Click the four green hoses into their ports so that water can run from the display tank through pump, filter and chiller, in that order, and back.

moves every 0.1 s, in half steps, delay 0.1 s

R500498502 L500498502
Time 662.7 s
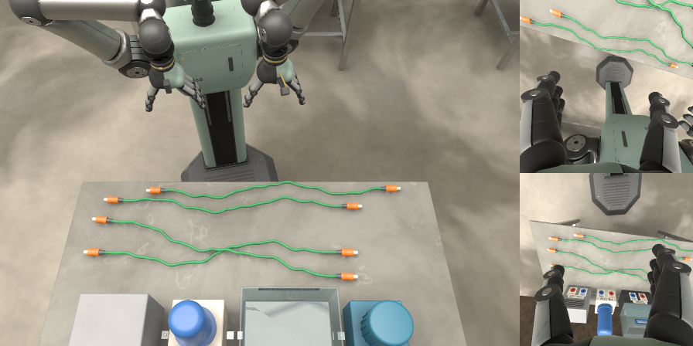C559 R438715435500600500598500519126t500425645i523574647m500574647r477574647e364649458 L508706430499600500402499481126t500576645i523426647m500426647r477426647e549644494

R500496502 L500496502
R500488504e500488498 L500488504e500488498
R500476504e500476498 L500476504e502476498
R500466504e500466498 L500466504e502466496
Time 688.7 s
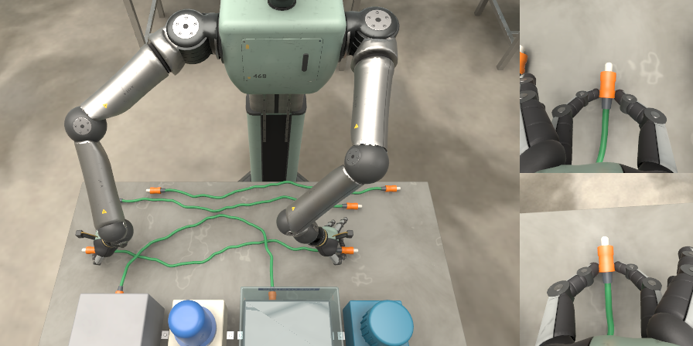C559 R360811362441580505502495600019t500481645i523598632m500518646r477597633e388698405 L564810358559581503497505400019t500520645i523402633m500484646r477402633e560694371

R506470500i500493505r500493505 L498474502i500507505r500507505
Ri500493504r500493504 Li500507505r500507505
Ri500493504r500493504 Li500507504r500507504
Ri500493504r500493504 Li500506504r500506504
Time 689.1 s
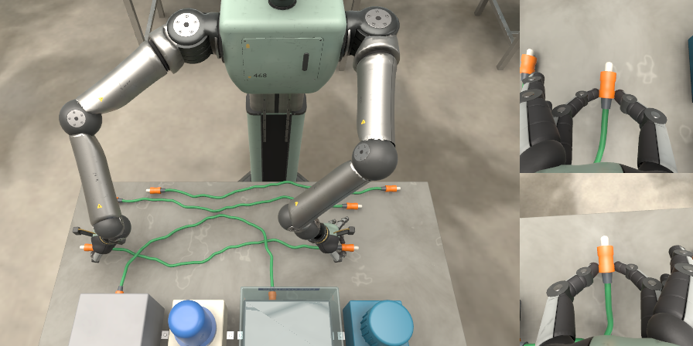C559 R361807361442581505502495600019t500481645i523589639m500518646r477588640e386695407 L563806358557582503497505400020t500520645i523411640m500483646r477411640e563688370

Rr500493504 L502498504
R504486510500500498500t500510497m500485495r500496502 L504488510500502502500t500491497i500503502m500514495r500503502
R507466520498498496500t500515494i500497502m500477490r500498501 L505470520500504504500t500485494i500501500m500522490r500501500
R521448531498490494500t500516494i500496502m500475489r500498501 L505452532500512506500t500484494i500501500m500524489r500501500e524448493
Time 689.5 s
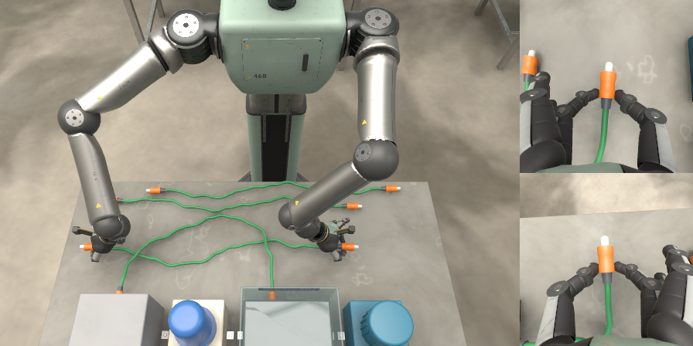C559 R362804363443582505501495600018t500481644i523584641m500517646r477582643e383693409 L563803359556583502495505400019t500520644i523415642m500484646r477415642e565685369

R540436542500478492500t500517493i500496503r500497502 L506442542500522506500t500483494i500502501m500524489r500502501
R556438545500470494500i500495503r500496502 L510442546500530506500i500504502r500504502
R564446541498464496500t500518492m500473487 L512448545500534506500i500505502r500505502
R569456535498464496500t500522490m500468483 L510456538500536504500t500484493
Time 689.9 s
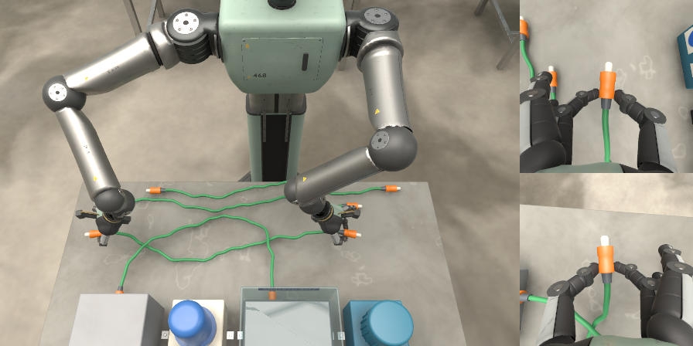C559 R372791371447584493480496598018t500481644i523579645m500517646r477579645e375685422 L564791368551585490474504403018t500519644i523419644m500484646r477419644e571673368

R569460533500464496500t500521490i500498501m500469484r500498501 L510462534502536504500i500503501r500503501
R569464529502462496500t500517493i500498501m500474488 L509466530502536502500
R569468525500462496500t500516494m500476489 L509468524500536502500
R567474519500462496500i500499500 L509474516500536502500
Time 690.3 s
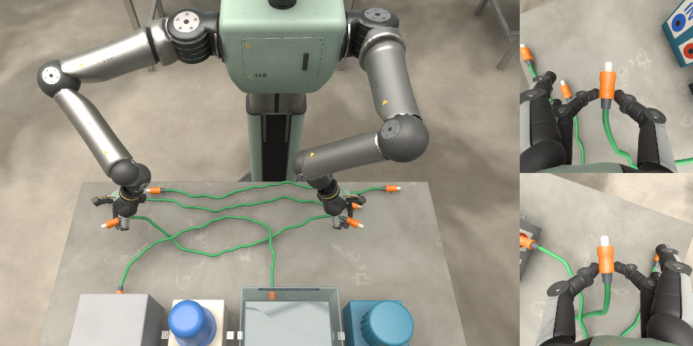C559 R387784377453586479454497589018t500482644i523577646m500517646r477577645e371682431 L566784374545586477449503414018t500519644i523422645m500484646r477422645e573666368

R570478511500462496500 L510480508502538502500
R568484501500462498500e500494498 L510486500500538502500e514478503
R568490491500462498500 L510492492500536502500e520480503
R569496479500462496500 L509498480500536502500e538494504
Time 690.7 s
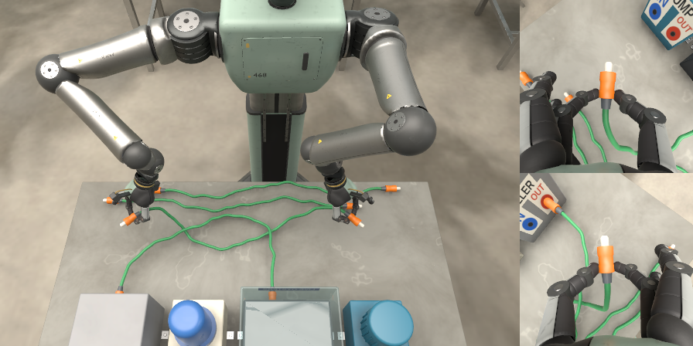C559 R400781377462587468433498574018t500482644i523577645m500517646r477577646e371682432 L567781374537587467429503429018t500519644i523422645m500484646r477422645e575662369

R569502473502462496500 L507504472500538504500e568506505
R570508465500462498500t500518492i500501500m500473487 L510510464500538502500e594520510
R570514455498462498500t500522490m500468483r500501500 L510514456500536502500t500482492m500527487e611532519
R568522449500462498500t500525488m500464480 L508520448500536502500t500479490m500532483e625540532
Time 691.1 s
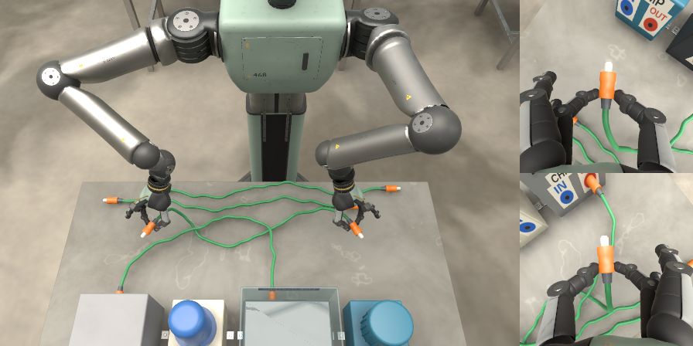C559 R417783368475587458413499549018t500482644i523578645m500517646r477577645e373683426 L568783365524587458411502454018t500519644i523422645m500484646r477422645e594665371

R567524441500462498500t500528485m500460475 L507524440498538502500t500475488m500536479e626544544
R567528435498462498500t500531483m500456470 L507530436498538502500t500472486m500541475e618546553
R567530433498462498500t500533480m500452465r500500499 L507532432498538502500t500470483m500544470e604544557
R563534435498464498500t500533481 L505536430498538504500t500467480m500548465e588546558
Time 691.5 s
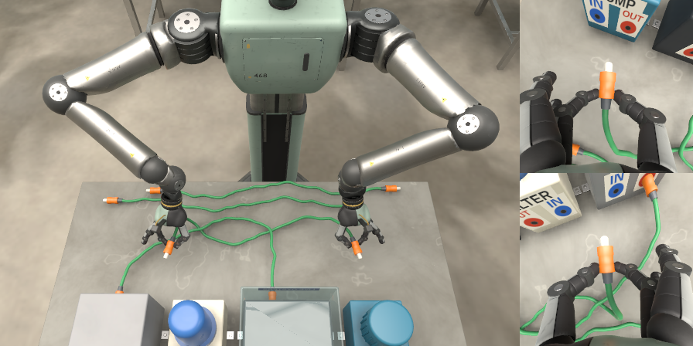C559 R429789356487588454404499526017t500483644i523578645m500517646r477578645e377685418 L570789353513587453403502476017t500518644i523422645m500484646r477422645e613672378

R559540435498466498500 L505544426498536504500e568554551
R547552438496472498500t500532481 L505554430496530502500t500468481e542564538
R526562445494484500500 L501560442494518502500e517568523
R510560456496492500500 L496556456494510504500e498558510
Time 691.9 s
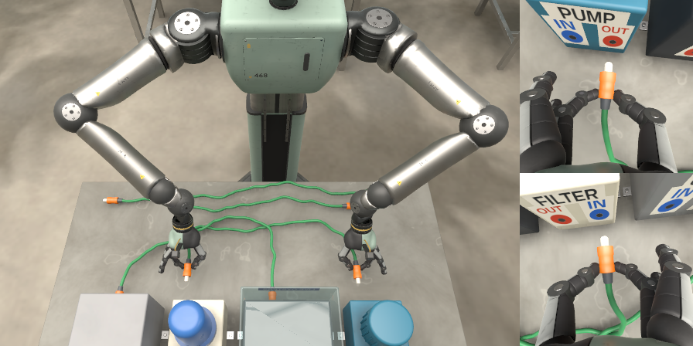C559 R441801340498587450400500503016t500483644i523578645m500517646r477578645e386692406 L571801336501586449400501500016t500517643i523422645m500484646r477422645e627688389

R502544464496498500500 L495540466e484538497
R499524472 L495522474498502502500
R499510484 L495510484t500470483i500501501m500546468r500501501
R500502492t500530483i500499500m500454468r500499501 L496502492t500475487i500504502m500540476r500504502
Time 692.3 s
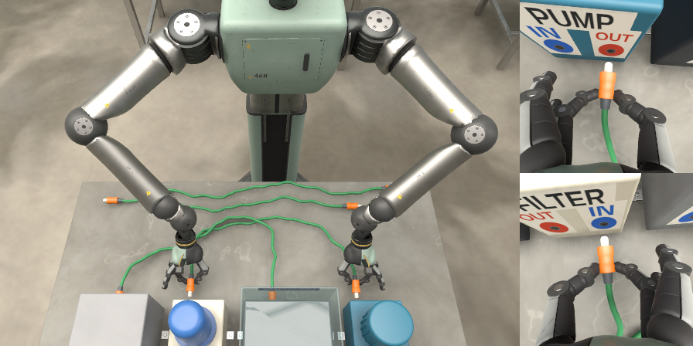C559 R441808333499586449400500502016t500483644i523578645m500517646r477578644e390696402 L571807330499585448400500502017t500518643i523422645m500483646r477422645e625693388

R498498496t500525487i500497501m500460476r500496502 L500498496t500481491i500507503m500532483r500507503
Rt500519491i500496502m500468483r500494503 Lt500486495i500504501m500525489r500504502
Rt500514495m500475489r500496502 Li500501500r500501500
Ri500499500r500499500 Lt500485494i500497499r500497499
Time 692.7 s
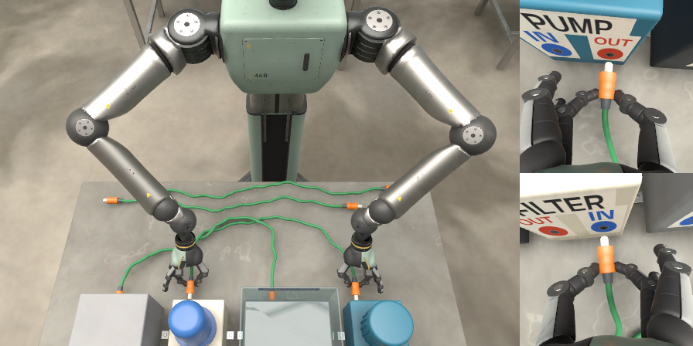C559 R441808332499586449400500502017t500482644i523575647m500517646r477574647e390696401 L571807329499585448400500502018t500519644i523427647m500484646r477427647e625693388

Ri500501499r500502499
hold
R502498502t500516494i500503499r500503499 Lt500484494i500498499r500498499
L500500502
R502500502 L498500502
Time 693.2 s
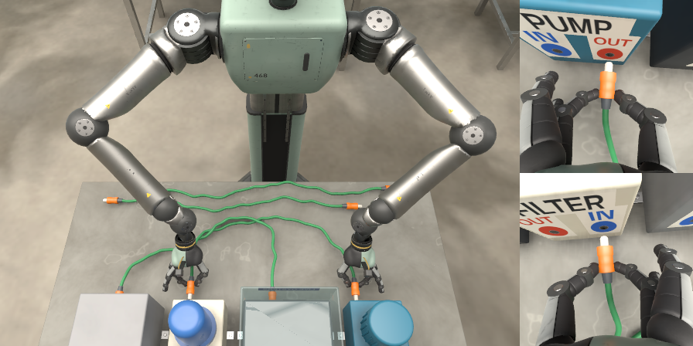C559 R441808332499586449400500502018t500482644i523577646m500517646r477576646e390696401 L571807329499585448400500502018t500519644i523423646m500484646r477423646e625693388

hold
hold
hold
R500500494 L500498496500498500500
R499500488502502500500t500515494m500477489 L498496490502498500500m500523490
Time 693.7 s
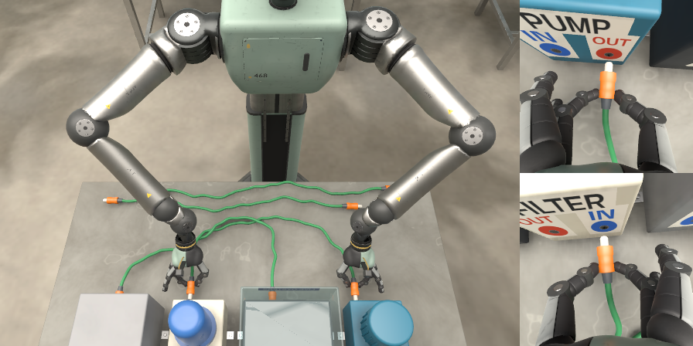C559 R441808332499586449400500502018t500482644i523577646m500517646r477577646e391696401 L570807329499585448400500502018t500519644i523423645m500484646r477423645e624693388

R499500486 L499498488
R501498488 L498498490
R500498490 L500498490
R501498488 L503496488
